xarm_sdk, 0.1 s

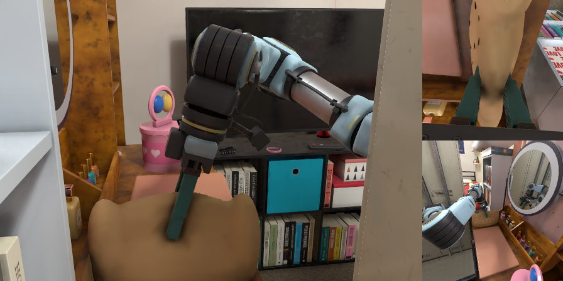R 531 -172 90, 30 0 -95, 4 100 1, 25. Camera 547 316 353, -14 -95 -28, -99 14 0
arm.set_servo_cartesian([530.8, -171.9, 90.1, 179.6, 17.3, 177.8])
arm.set_gripper_position(260)

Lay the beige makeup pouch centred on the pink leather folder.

arm.set_servo_cartesian([529.2, -173.8, 106.7, 179.6, 17.3, 177.0])
arm.set_gripper_position(197)
